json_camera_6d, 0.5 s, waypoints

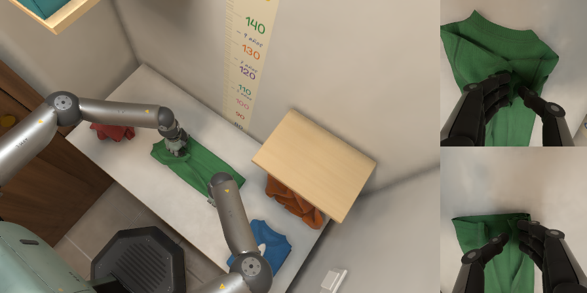R 8 204 1144, 5 28 96, -61 77 -19, 15, tips 0 -17 145, 23 15 147, 0 16 147, -23 15 146. L -167 -1 1211, 6 29 96, 62 -76 19, 13, tips 0 16 145, 23 -15 146, 0 -15 146, -23 -14 146. Base. Camera 1176, 1 -35 -94
{"right": {"position": [0.008, 0.204, 1.144], "rotation": [0.788, 0.579, -0.208, -0.613, 0.766, -0.191], "gripper": 0.015, "thumb": [0.000, -0.017, 0.145], "index": [0.023, 0.015, 0.147], "middle": [0.000, 0.016, 0.147], "ring": [-0.023, 0.015, 0.146]}, "left": {"position": [-0.167, -0.001, 1.211], "rotation": [-0.780, -0.585, 0.225, 0.624, -0.758, 0.190], "gripper": 0.013, "thumb": [0.000, 0.016, 0.145], "index": [0.023, -0.015, 0.146], "middle": [0.000, -0.015, 0.146], "ring": [-0.023, -0.014, 0.146]}, "base": [0.000, 0.000, 0.000]}

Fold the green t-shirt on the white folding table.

{"right": {"position": [0.016, 0.197, 1.149], "rotation": [0.788, 0.580, -0.208, -0.610, 0.779, -0.141], "gripper": 0.037, "thumb": [0.000, -0.030, 0.145], "index": [0.023, 0.028, 0.147], "middle": [0.000, 0.028, 0.147], "ring": [-0.023, 0.028, 0.146]}, "left": {"position": [-0.161, -0.008, 1.215], "rotation": [-0.780, -0.586, 0.220, 0.619, -0.774, 0.135], "gripper": 0.035, "thumb": [0.000, 0.028, 0.145], "index": [0.023, -0.027, 0.146], "middle": [0.000, -0.027, 0.147], "ring": [-0.023, -0.027, 0.146]}, "base": [0.000, 0.000, 0.000]}
